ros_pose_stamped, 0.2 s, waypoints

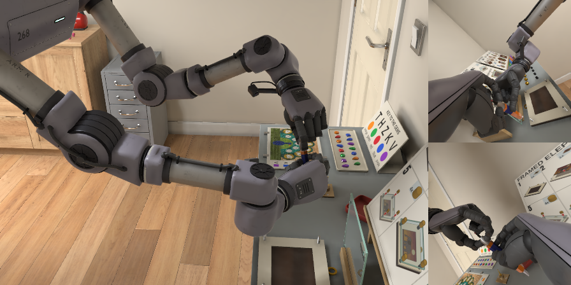R 638 73 193, -13 96 -26, 93 21 29, 8, tips 15 35 124, 21 59 125, 5 58 125, -12 43 56, -28 40 51. L 633 85 216, 29 -25 -93, -41 84 -35, 1, tips 14 -34 108, 22 -57 110, 5 -44 68, -11 -40 61, -27 -38 55. Base. Camera 705 -779 712, -27 83 -49, 96 29 -3
right_pose: {position: {x: 0.6382, y: 0.0729, z: 0.1933}, orientation: {x: -0.423, y: -0.672, z: -0.465, w: 0.391}}
right_gripper: {position: 0.0083}
right_thumb: {thumb_x: 0.0153, thumb_y: 0.0349, thumb_z: 0.1239}
right_index: {index_x: 0.0215, index_y: 0.0588, index_z: 0.1249}
right_middle: {middle_x: 0.0050, middle_y: 0.0576, middle_z: 0.1249}
right_ring: {ring_x: -0.0118, ring_y: 0.0428, ring_z: 0.0560}
right_little: {little_x: -0.0277, little_y: 0.0401, little_z: 0.0509}
left_pose: {position: {x: 0.6334, y: 0.0848, z: 0.2157}, orientation: {x: -0.235, y: 0.953, z: -0.156, w: 0.112}}
left_gripper: {position: 0.0013}
left_thumb: {thumb_x: 0.0144, thumb_y: -0.0340, thumb_z: 0.1080}
left_index: {index_x: 0.0218, index_y: -0.0570, index_z: 0.1098}
left_middle: {middle_x: 0.0050, middle_y: -0.0436, middle_z: 0.0684}
left_ring: {ring_x: -0.0114, ring_y: -0.0403, ring_z: 0.0610}
left_little: {little_x: -0.0272, little_y: -0.0378, little_z: 0.0554}
base: {forward: 0.0000, left: 0.0000, turn_left: 0.000}

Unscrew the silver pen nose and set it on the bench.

right_pose: {position: {x: 0.6383, y: 0.0724, z: 0.1933}, orientation: {x: -0.424, y: -0.672, z: -0.466, w: 0.390}}
right_gripper: {position: 0.0000}
right_thumb: {thumb_x: 0.0184, thumb_y: 0.0690, thumb_z: 0.1069}
right_index: {index_x: 0.0205, index_y: 0.0408, index_z: 0.1168}
right_middle: {middle_x: 0.0050, middle_y: 0.0371, middle_z: 0.1125}
right_ring: {ring_x: -0.0116, ring_y: 0.0420, ring_z: 0.0556}
right_little: {little_x: -0.0274, little_y: 0.0397, little_z: 0.0512}
left_pose: {position: {x: 0.6330, y: 0.0857, z: 0.2152}, orientation: {x: -0.399, y: 0.895, z: -0.178, w: 0.087}}
left_gripper: {position: 0.0000}
left_thumb: {thumb_x: 0.0159, thumb_y: -0.0415, thumb_z: 0.1049}
left_index: {index_x: 0.0213, index_y: -0.0489, index_z: 0.1053}
left_middle: {middle_x: 0.0050, middle_y: -0.0436, middle_z: 0.0674}
left_ring: {ring_x: -0.0114, ring_y: -0.0403, ring_z: 0.0599}
left_little: {little_x: -0.0271, little_y: -0.0378, little_z: 0.0552}
base: {forward: 0.0000, left: 0.0001, turn_left: 0.000}
